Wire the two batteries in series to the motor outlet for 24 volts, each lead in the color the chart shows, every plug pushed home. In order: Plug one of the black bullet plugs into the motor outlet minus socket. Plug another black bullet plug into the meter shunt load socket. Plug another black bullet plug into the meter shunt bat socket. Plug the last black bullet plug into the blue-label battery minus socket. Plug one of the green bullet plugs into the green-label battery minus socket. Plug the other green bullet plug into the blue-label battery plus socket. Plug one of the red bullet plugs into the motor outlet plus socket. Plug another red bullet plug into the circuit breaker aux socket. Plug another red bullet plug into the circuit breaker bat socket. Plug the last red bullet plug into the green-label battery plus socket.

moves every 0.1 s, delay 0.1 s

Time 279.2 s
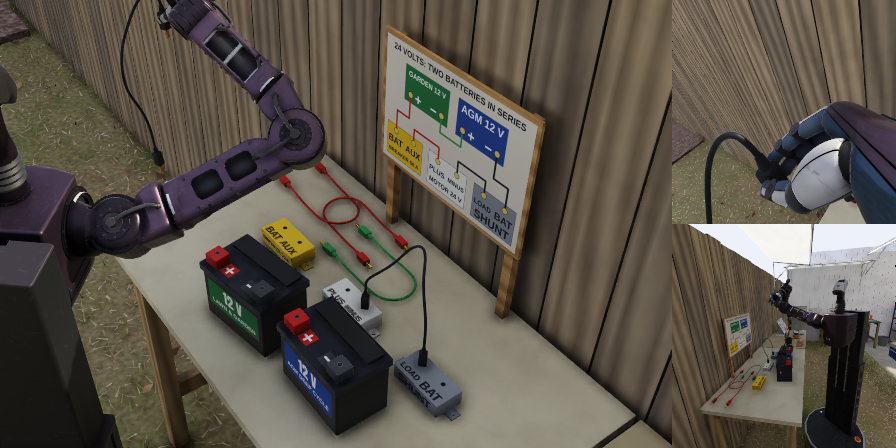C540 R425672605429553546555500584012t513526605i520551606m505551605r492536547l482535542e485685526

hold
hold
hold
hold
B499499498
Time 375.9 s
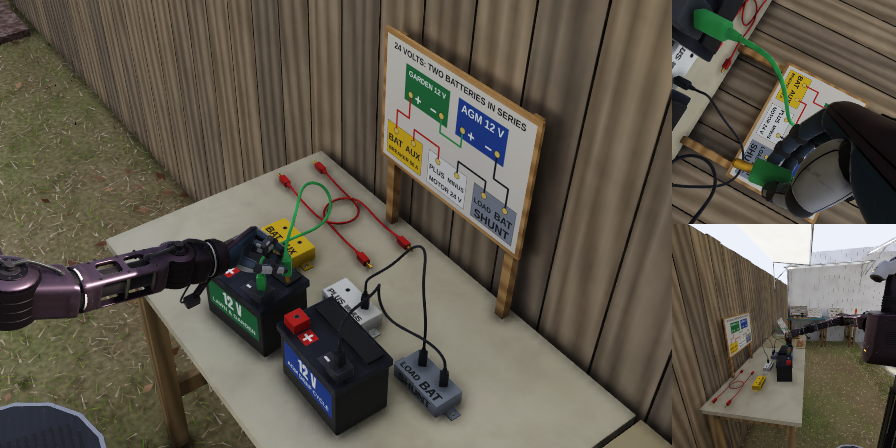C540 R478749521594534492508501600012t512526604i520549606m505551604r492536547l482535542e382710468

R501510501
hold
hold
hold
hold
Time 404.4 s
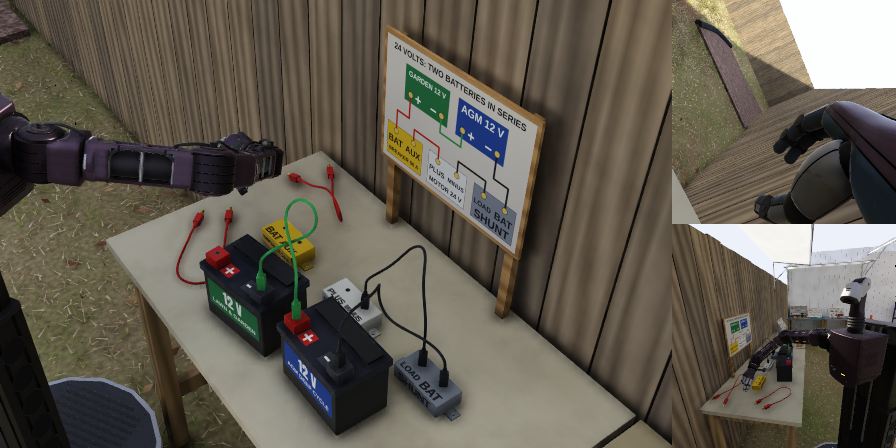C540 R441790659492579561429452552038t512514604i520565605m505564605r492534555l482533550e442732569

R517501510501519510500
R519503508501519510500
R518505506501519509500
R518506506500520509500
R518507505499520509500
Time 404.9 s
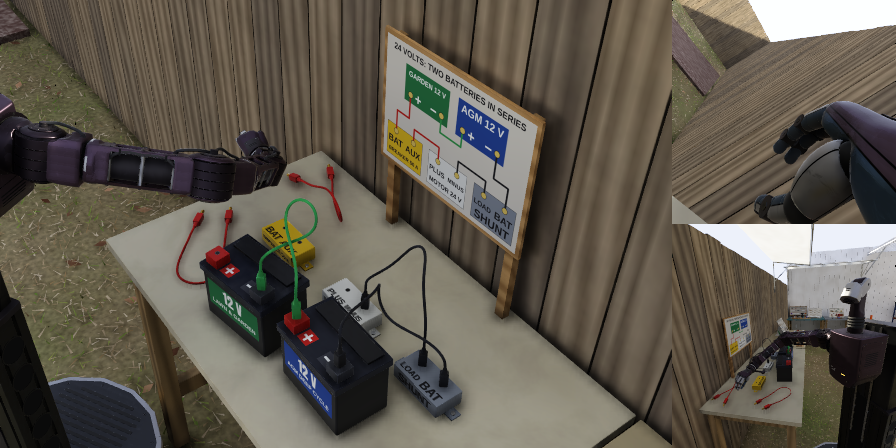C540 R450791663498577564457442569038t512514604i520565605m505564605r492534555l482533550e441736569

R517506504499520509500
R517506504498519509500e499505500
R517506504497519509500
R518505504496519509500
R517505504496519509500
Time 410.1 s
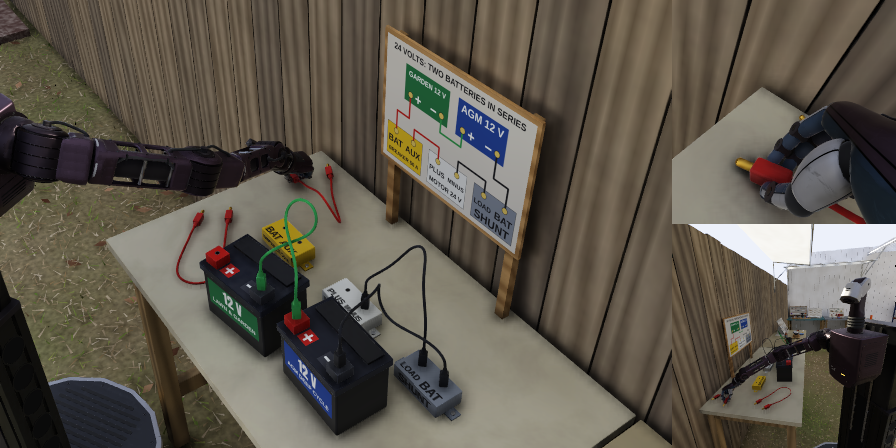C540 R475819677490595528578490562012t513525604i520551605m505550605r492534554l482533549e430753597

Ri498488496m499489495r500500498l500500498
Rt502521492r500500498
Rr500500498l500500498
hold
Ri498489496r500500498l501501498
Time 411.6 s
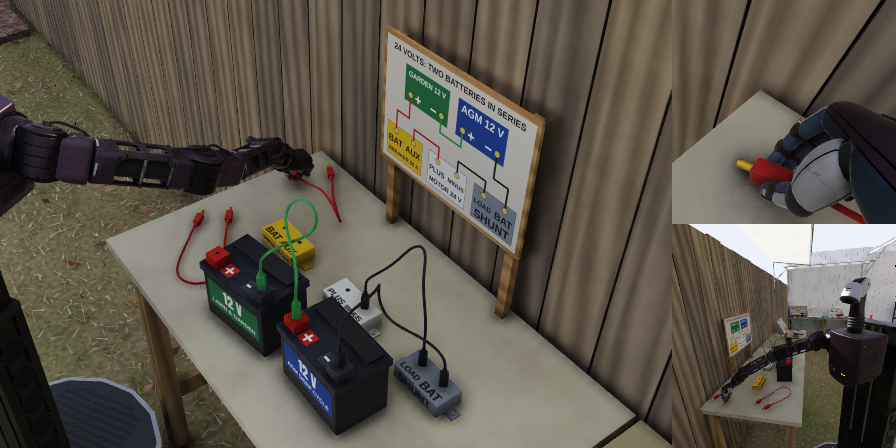C540 R476815677491596527578490562012t513526604i520551605m505550605r491536547l482535543e430752596

R509456487488508493500
R512461484485510492500
R513469483484511491500
R512477481484511491500
R512481480484512491500
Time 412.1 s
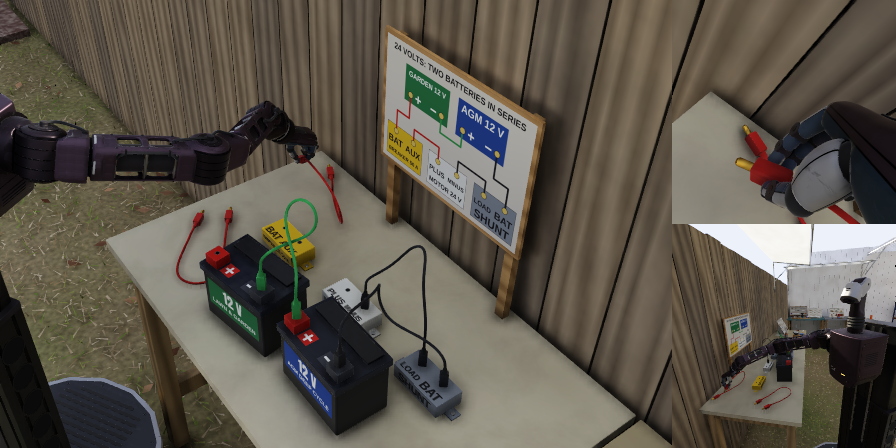C540 R481798670505600507586492551012t513526604i519551605m505550605r491536547l482535543e436742592

R512483478485513491500
R511484476486514491500
R510486472488515491500
R508487468490516491500
R508488461492517491500e506492488
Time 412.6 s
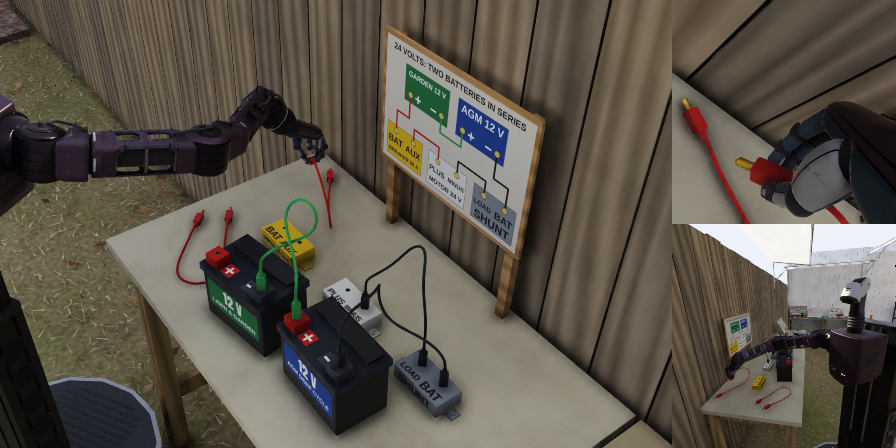C540 R488791658518597482594489533012t513526604i520551605m505550605r491536547l482535543e436738594

R507488456495518491500e509481483
R506490448497516493500e512470475
R506492442499514495500e512466468
R507496437499509499500e510471457
R509500437499504503500
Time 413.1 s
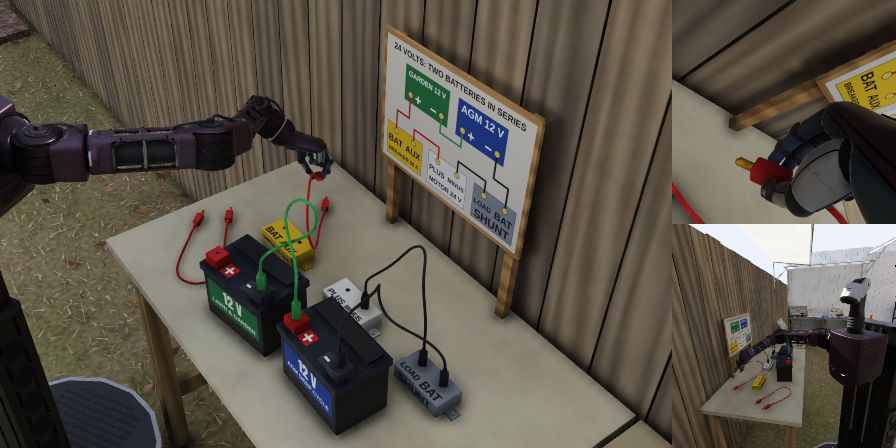C540 R492786634523593471597478509012t513526604i520551605m505550605r491536547l482535543e441728584

R512502439498497506500t501521492i499489496r500501500
R515503440496492507500
R516504441495488507500
R517505442494485507500
R517505442494482505500
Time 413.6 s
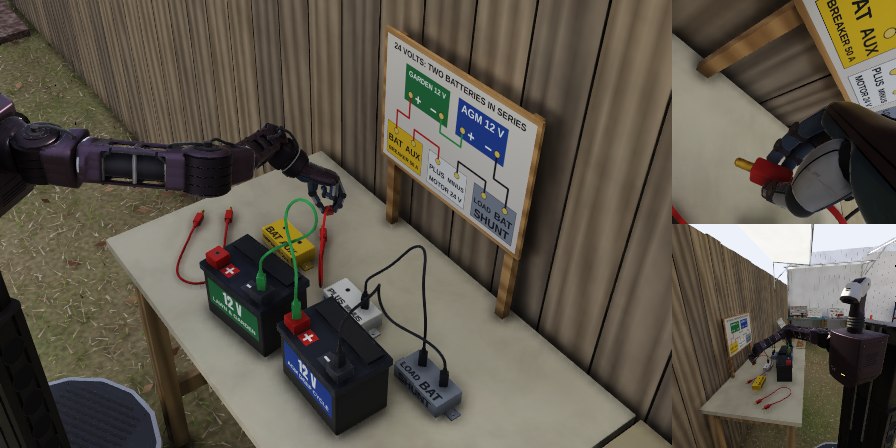C540 R498788605518593468597488519011t512526604i521550605m505550605r491536547l482535543e442724558

R517504444494482503500
R512501451491487499500
R507497462487493495500
R502497476483498493500
R500498486481502493500
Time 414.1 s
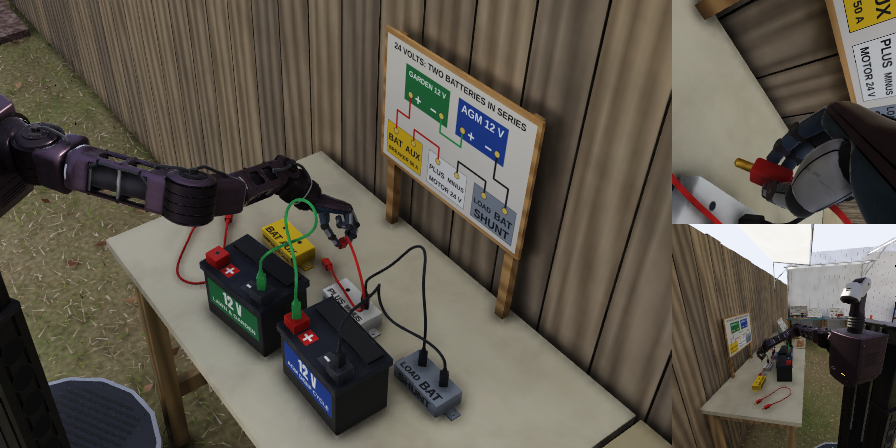C540 R505788581525588458591493541011t512526604i521550605m505550606r491536547l482535543e437724539

R500500491480503494500
R501502492480503495500
R501506491480502495500
R501510492482502495500
R500516494487502496500
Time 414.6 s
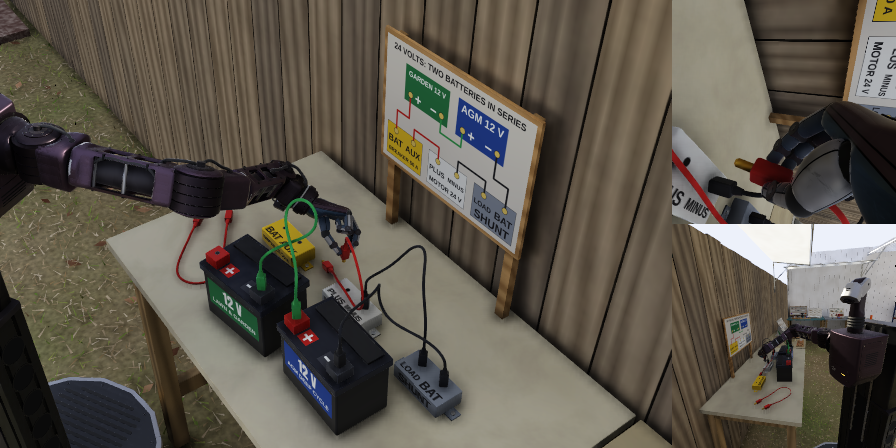C540 R505789575530567432592498539011t512526604i521550605m505550606r491536547l482535543e439725545

R500519496491501497500t503521492i498490496m499488493
R500513498
R499505499
hold
R498499500
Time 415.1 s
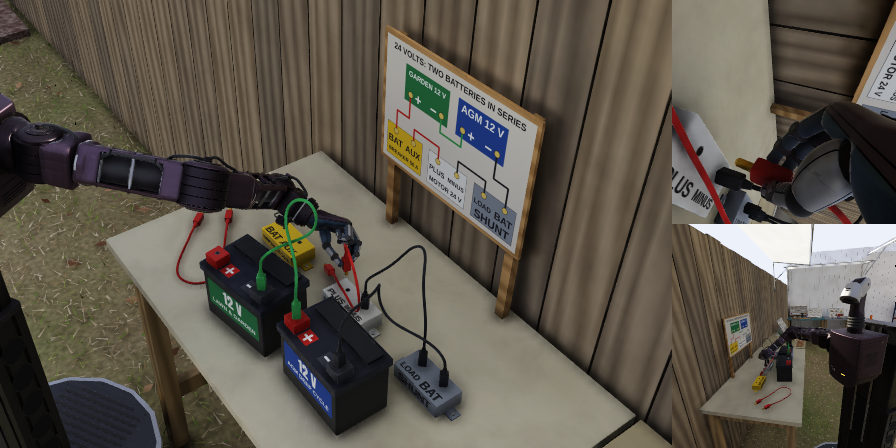C540 R506795574531559425593499538011t513526604i521550605m505549605r491536547l482535543e440728552

Rm500489495
hold
R500505500498500500500
R502516500496500501500
R502524500495500501500
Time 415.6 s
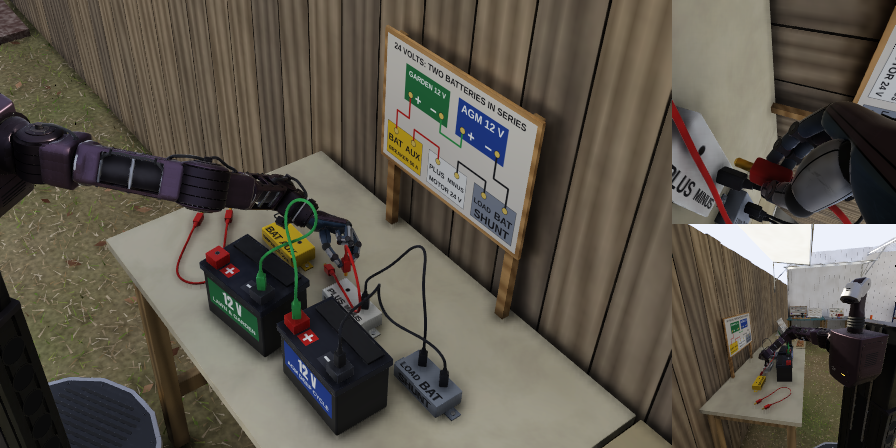C540 R506796573531558424593500538011t513526604i521550605m506550605r491536547l482535543e440728552

R502523501495500500500
R500517500496500500500e501508517
R499511500e501505513
R499507500
R498506500
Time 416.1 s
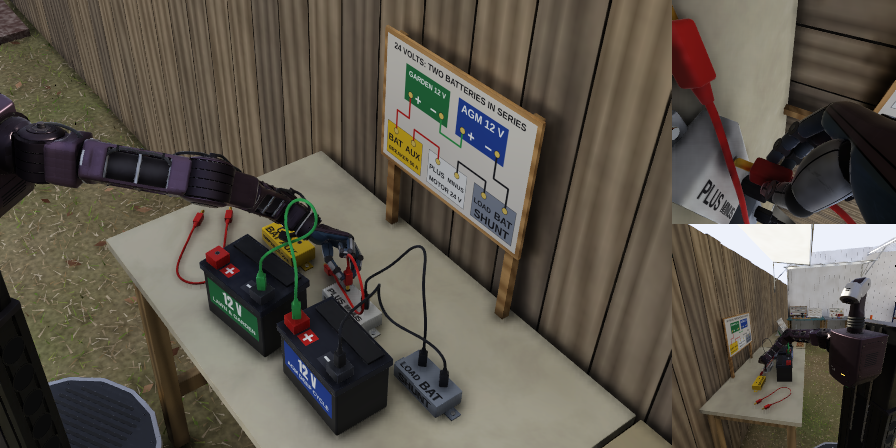C540 R507805573530553421593503538011t513526604i521550605m506550605r491536547l482535543e441732561

R499504500
R499502500
hold
hold
hold
R498503499t504525490i497488496m498486493
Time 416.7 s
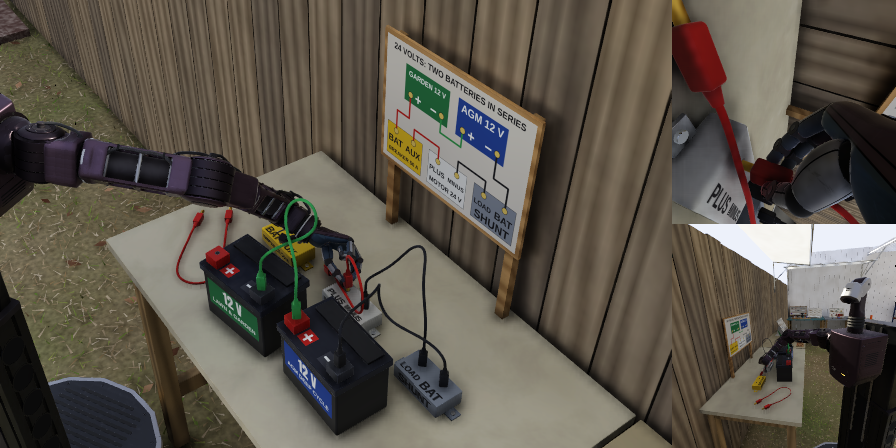C540 R507806573530553421593503538011t512526604i521550605m506550605r491536547l482535543e441733562

R497505498t506533483i496484493m498482490
R497508498t506535482i496483492m499482489
R497510497i497481492m500482490
R498510498
R498511498
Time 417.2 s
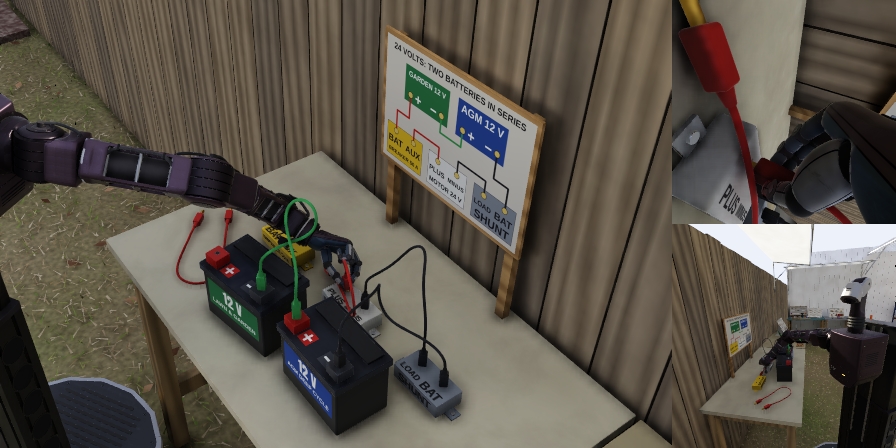C540 R506808573531553421593502538011t512526604i516550605m506549605r491536547l482535543e441734562

R498512497t506535481
R498512497
R498511498
R499507499
R499503499t508535481i500480491m498481490
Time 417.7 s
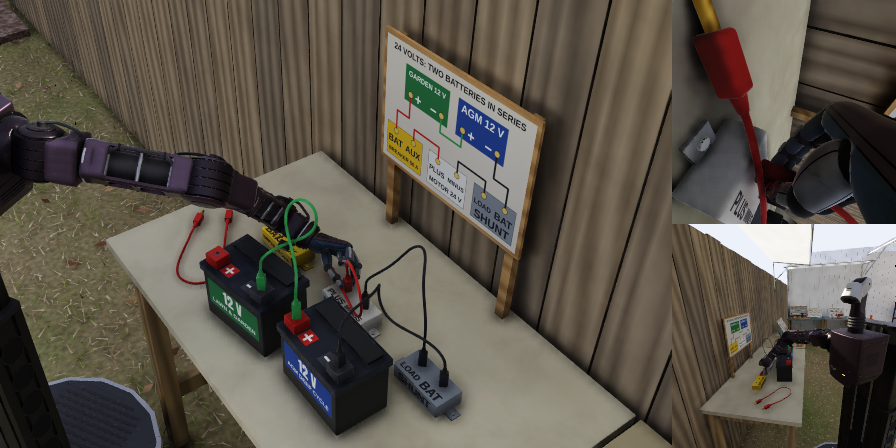C540 R507810573531553421593502538010t509527604i516551605m506550605r491536547l482535543e441736564

R499500500
hold
hold
Rt507537481i492482492
hold
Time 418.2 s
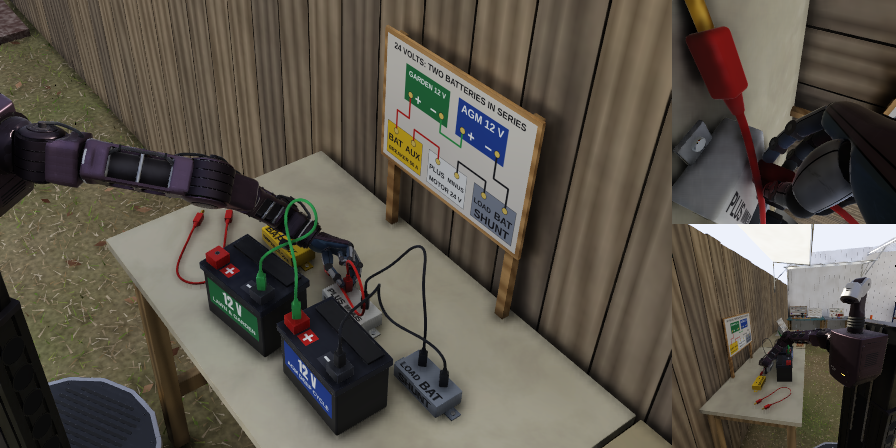C540 R507810573531553421593502537010t511526604i525549605m505549605r491536547l482535543e441735564

hold
R499499500t504520493i498490496m500490495
R500497500500500500500t501500500i503499500m500499500
R500497500t501498500i503502500m500502500
Rt501496500i502504500m500504500
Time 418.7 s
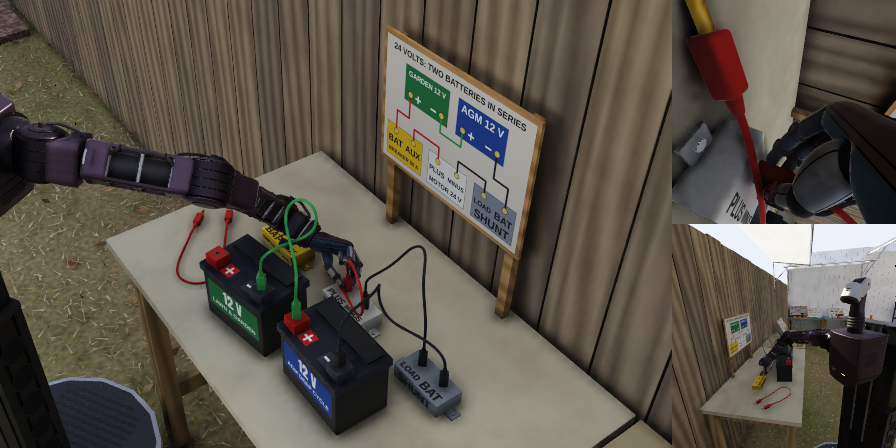C540 R507810574531553421593503538013t510524604i522550606m504550606r491536547l482535543e441735564

Rt501492499i501511499m500511499r500500501l500500501
R498497503t502487499i500514499m500514499r500498505l500499503
R492491517t502491500i499511500m501511500r500499503
R486483532502500500500t501496500i497505500r500498505l501498504
R486478535508499502500t500501501r500499504l500500503
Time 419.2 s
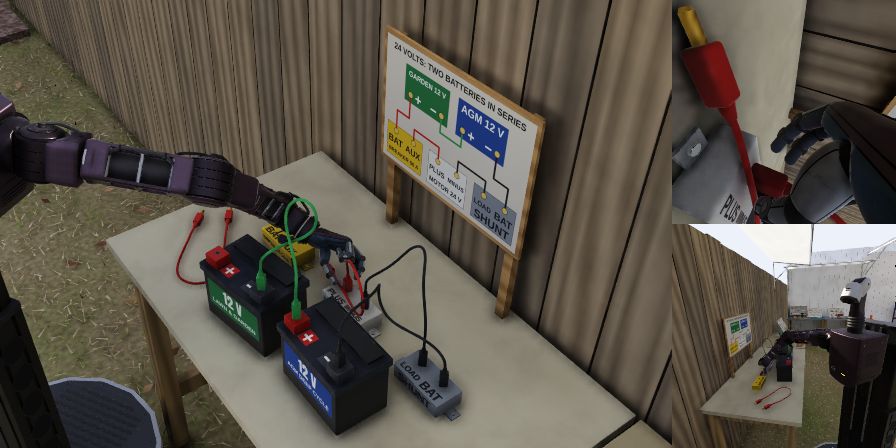C540 R506808577531553421593503538039t512512604i523564605m505564605r491535551l482534546e441735564

R491479526515499504500i498500500r500499504
R496483516519500505500r500500502l500500501
R498487511520502507500t500501500r500500501l500500501
R497490507520503508500r500500501
R495492503520504508500l500500501
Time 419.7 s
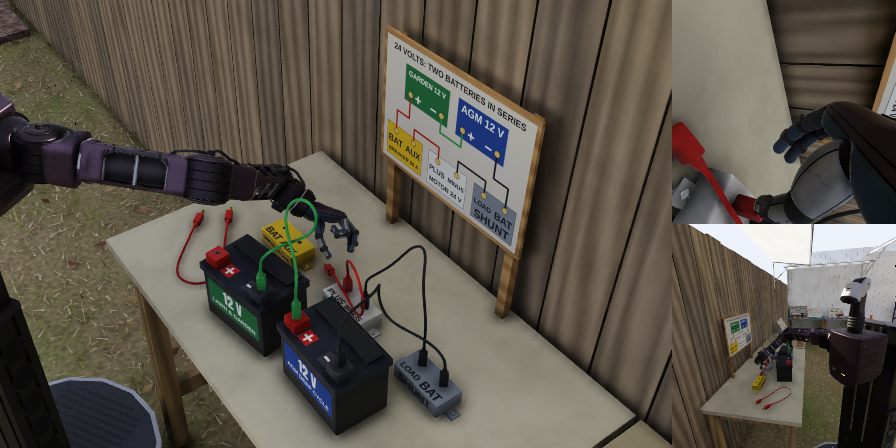C540 R502800588525574438593500537038t512514605i520565605m505565605r492534555l482534549e441729559

R494497499519504508500
R494501496519504509500
R496505496519504510500
R497506497519505510500
R498507498519505510500
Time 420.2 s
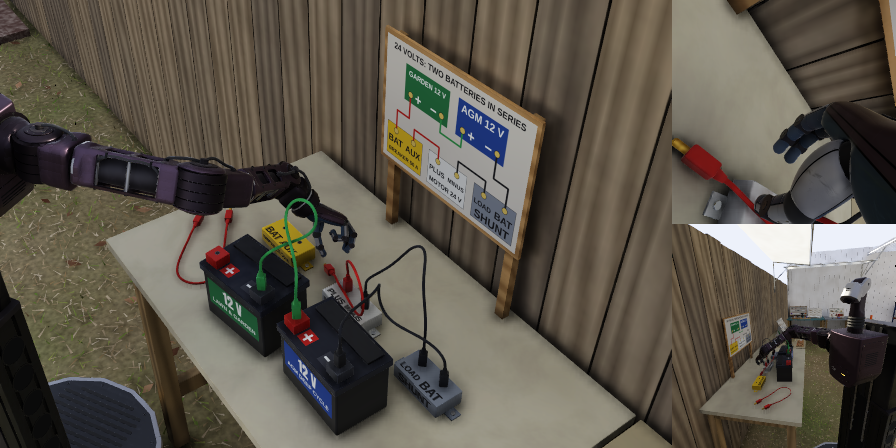C540 R500801588510593463595503531038t512514605i520565605m505565605r492534556l482534549e440726548

R498507498519505509500
R499507497519504509500
R499507497518504510500
R499507498517503509500
R499506499516503508500
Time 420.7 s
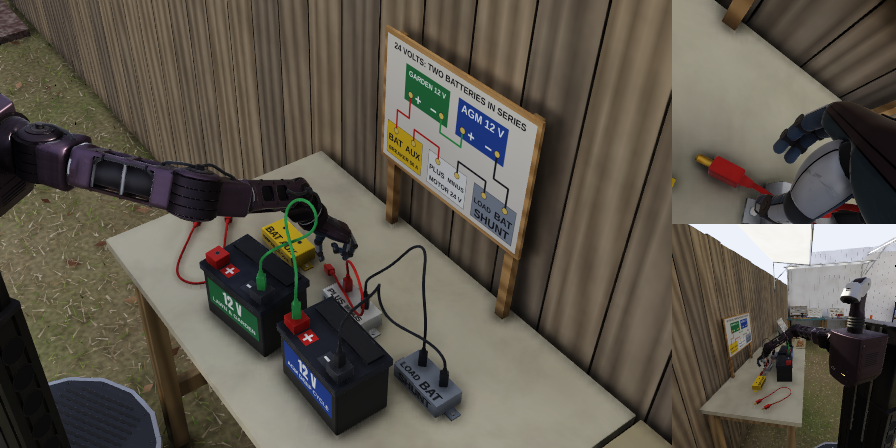C540 R499805588492599493596509526038t512514605i520565605m505565605r492534556l482534549e438726543

R499505499513503507500
R499503499510503505500
R499501500
R499500500502500501500
hold
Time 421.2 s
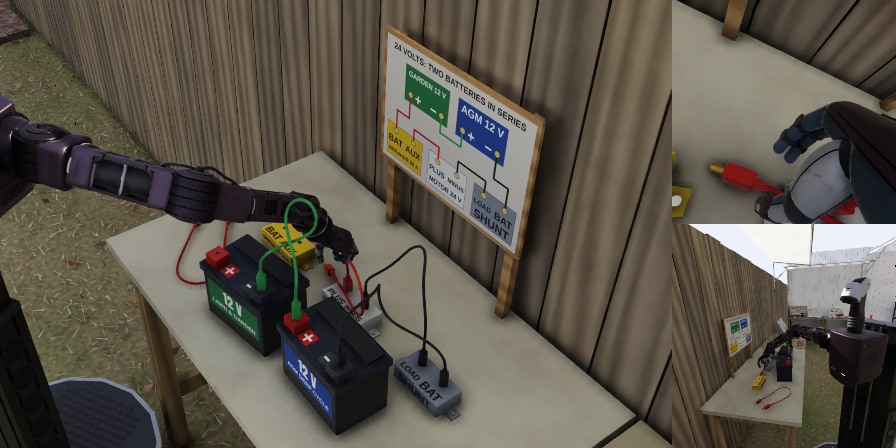C540 R499807588484598511596513524038t512514605i520565605m505565605r492534556l482534549e438726542

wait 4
R498499501
hold
R498499501
hold
hold
hold
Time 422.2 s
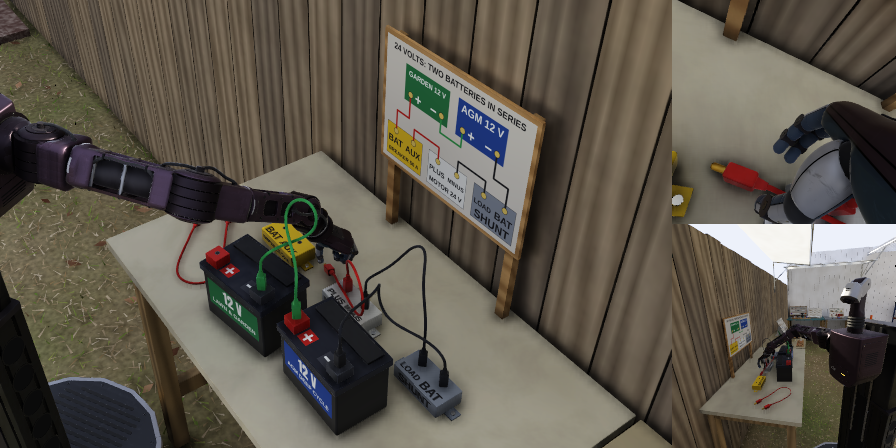C540 R499807588484598511596513525038t512514605i520565605m505565605r492534556l482534549e438726542

R498505502501499499500t501503500i500499500m500498500l501499501
R497511503502499499500t501516497i499493499m500493498r500500498l501499499
R496517506504497499500t501504499i499498500m500498499r500500499l501499500
R496520508505497498500t501517496i499491499m500491498r500500498l500500499
R496519507504497498500t499495501i500500501m500500501r500500501l500500501
R496517506t500507499i500496500m500496500r500501500l500501500
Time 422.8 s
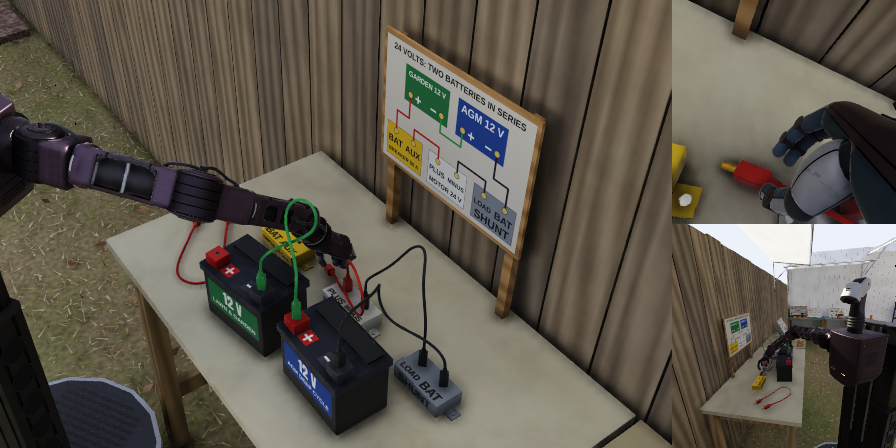C540 R498813590485598515595511528024t513524603i519560605m505560604r492534554l482533549e439728545

R497512504t499491502i501502500m500503501r500500501l500500501
R497508504i501501500m500502501
hold
R498501502
hold
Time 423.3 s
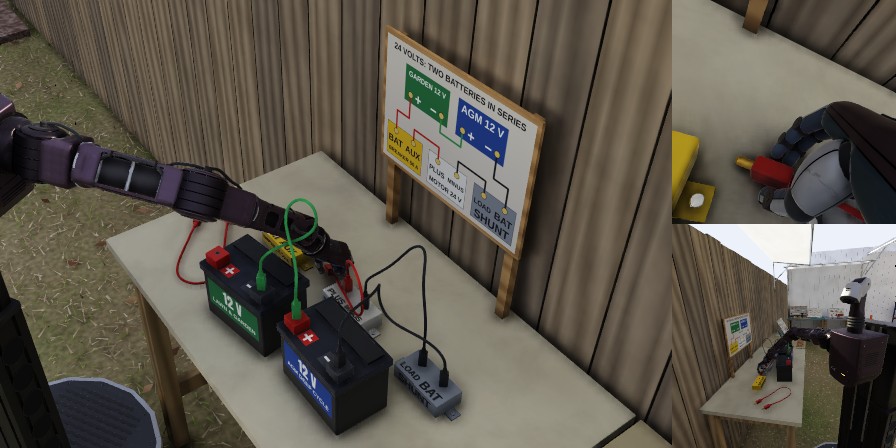C540 R498819592485598516595510530027t512520604i520559605m505560605r492534555l482533550e439731549

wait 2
Rt500505500i500496500m500495500
hold
Ri500496500m500494500
Rt500504500i500495500m500494500
Rt500503500m500494500
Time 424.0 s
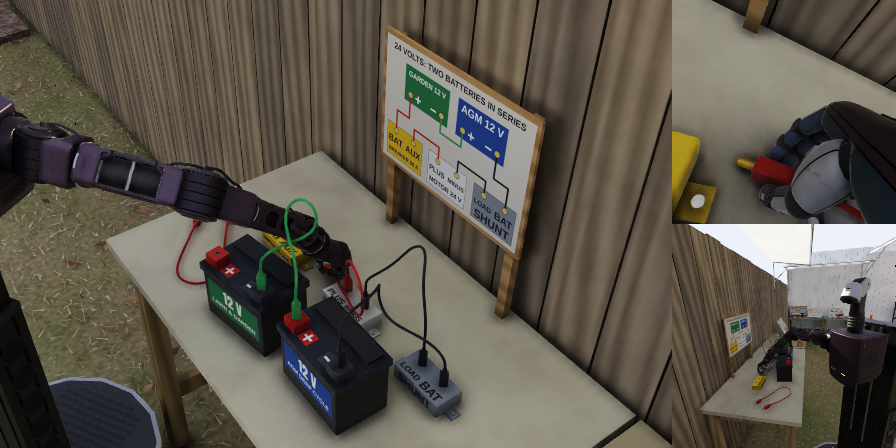C540 R498819592485598516595510530020t512523604i520556605m505555605r492534555l482533550e439731549

Rt500503500i500495500m500494500
Rt500499500i499495500m500499499
Ri499495500
Rt501509498i499497499m500495498
Rt502519494i499495497m499491496r500500498l500500498
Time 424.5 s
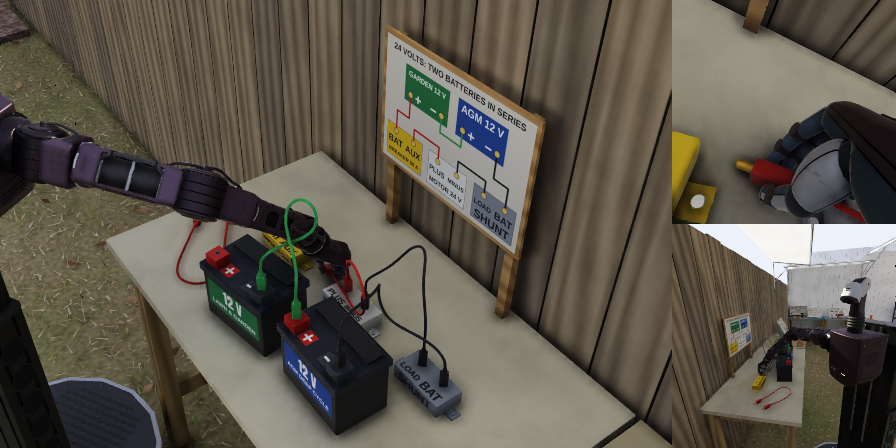C540 R498819592485598516595509530015t512523605i520550606m505551605r492534555l482533550e439731549

Rt503525491i498492496m499488495l501500498
Ri498491496r500500497
Rt502522492l501501498
Rr500500498
Rr500500498l500500498
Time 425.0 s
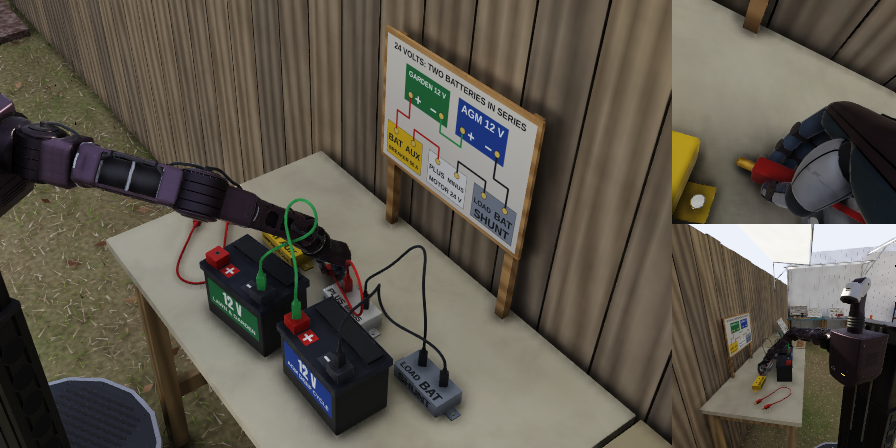C540 R498819592485598516595509530012t513526604i519551605m505550605r492534552l483533547e439731549

hold
Rr500500498l500500498
hold
Rr500500498l500501498
hold
R496490501499499500500
R494475502498498500500t501521492r500501499l500501499
R489463504495494500500
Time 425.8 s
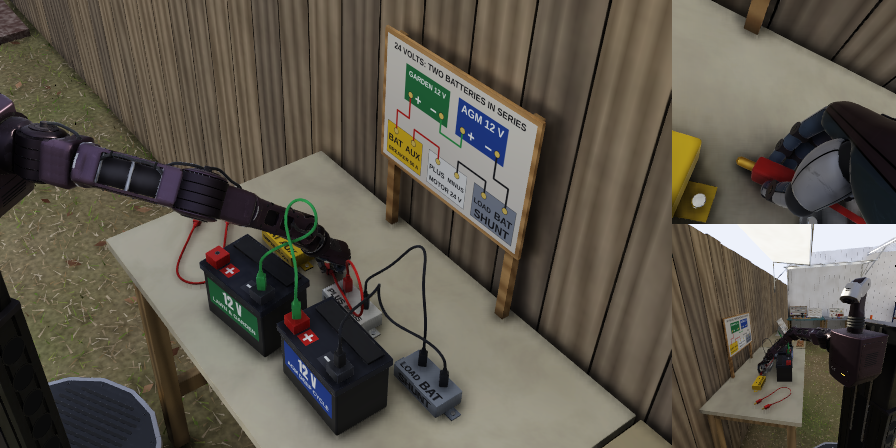C540 R497817592485598515595510530012t513526604i519551605m505550605r492533549l482534544e439730548

R483461507491490500500
R478468510488485499500
R477477512487483498500m500488494r500501499
R479485513487482497500
R482489513488482496500
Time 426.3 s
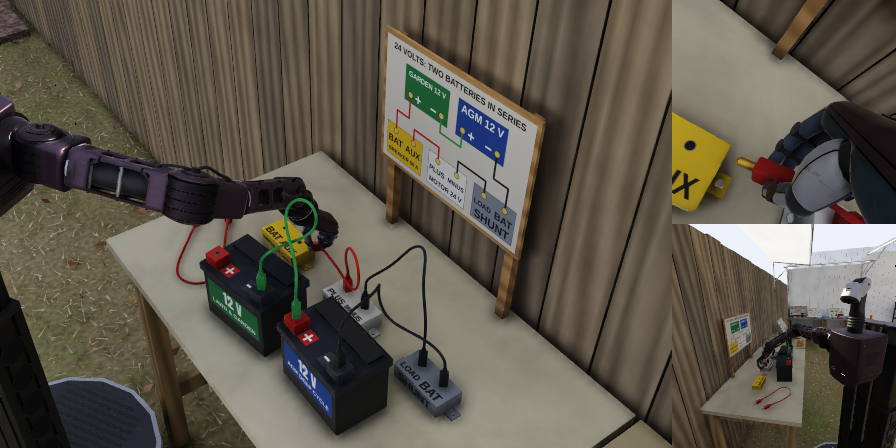C540 R489802596486599496587514547011t512526604i519551605m506550605r492535548l482535543e437724540

R485491512489483493500
R489489513491483490500
R493488513492484487500
R497487513494485486500
R500487513495487484500
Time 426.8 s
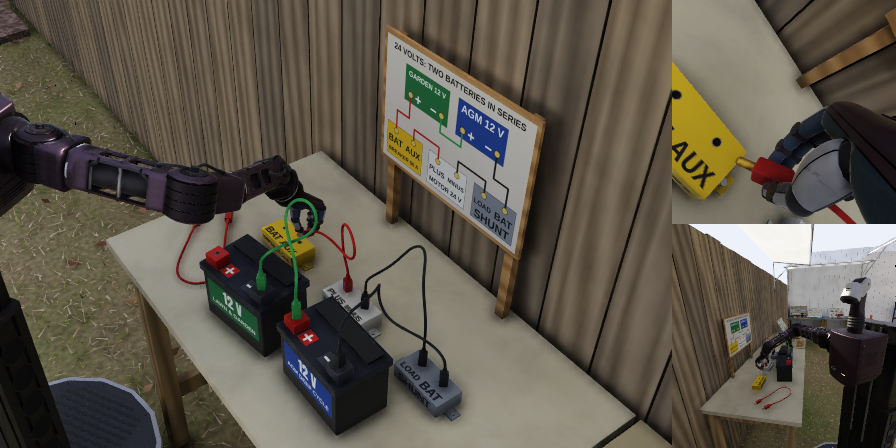C540 R485797601505597478573511567011t512526604i519550605m506550605r492535547l482535543e437724540

R502486512495488483500
R502486511495489482500
R502487510495489481500i500492498m498487494r499501499
R501488509495489481500
R499489509494490481500
